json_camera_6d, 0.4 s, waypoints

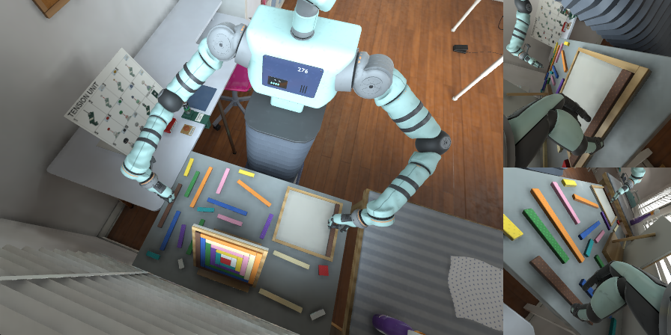R -345 127 908, -24 55 80, 89 45 -4, 16, tips 13 19 104, 14 58 105, 5 36 62. L 334 241 887, 2 70 71, 95 21 -24, 19, tips 12 -17 105, 13 -62 106, 5 -37 61. Base. Camera 940, 0 -41 -91
{"right": {"position": [-0.345, 0.127, 0.908], "rotation": [0.384, -0.702, 0.600, 0.891, 0.452, -0.041], "gripper": 0.016, "thumb": [0.013, 0.019, 0.104], "index": [0.014, 0.058, 0.105], "middle": [0.005, 0.036, 0.062]}, "left": {"position": [0.334, 0.241, 0.887], "rotation": [0.320, -0.682, 0.658, 0.947, 0.213, -0.240], "gripper": 0.019, "thumb": [0.012, -0.017, 0.105], "index": [0.013, -0.062, 0.106], "middle": [0.005, -0.037, 0.061]}, "base": [0.000, 0.000, 0.000]}

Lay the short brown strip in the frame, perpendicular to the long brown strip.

{"right": {"position": [-0.341, 0.148, 0.931], "rotation": [0.258, -0.713, 0.652, 0.944, 0.330, -0.014], "gripper": 0.018, "thumb": [0.012, 0.018, 0.105], "index": [0.013, 0.061, 0.106], "middle": [0.005, 0.037, 0.063]}, "left": {"position": [0.322, 0.218, 0.853], "rotation": [0.240, -0.745, 0.623, 0.970, 0.157, -0.185], "gripper": 0.019, "thumb": [0.013, -0.017, 0.105], "index": [0.013, -0.061, 0.106], "middle": [0.005, -0.037, 0.062]}, "base": [0.000, 0.000, 0.000]}
